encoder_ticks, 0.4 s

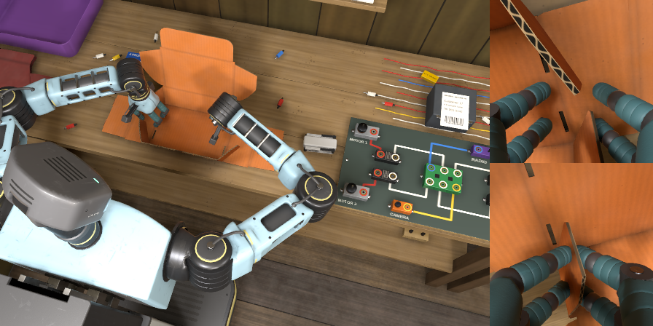R joints 71 44 -78 107 -120 73 165, 533 -115 59, 39 16 -90, 14 96 23, 0, tips 19 -6 129, 19 7 131, -19 6 129, -19 -7 131. L joints 77 34 -85 94 -103 88 136, 494 116 38, 4 0 -100, 24 97 1, 35, tips 19 26 131, 19 -25 131, -19 -26 131, -19 25 131. Torso joints 613. Base. Camera -65 -378 1181, 38 14 -91, 26 -96 -4
2852,2546,1156,3268,678,2875,3921,0,19,-6,129,19,7,131,-19,6,129,-19,-7,131,2927,2432,1086,3117,881,3049,3598,35,19,26,131,19,-25,131,-19,-26,131,-19,25,131,613,0,0,2048

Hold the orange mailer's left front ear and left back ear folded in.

2848,2546,1156,3262,684,2867,3912,1,19,15,118,18,-30,99,-19,-32,94,-20,17,119,2924,2436,1084,3129,881,3050,3605,35,19,25,131,19,-26,131,-19,-25,131,-19,25,131,613,0,0,2048
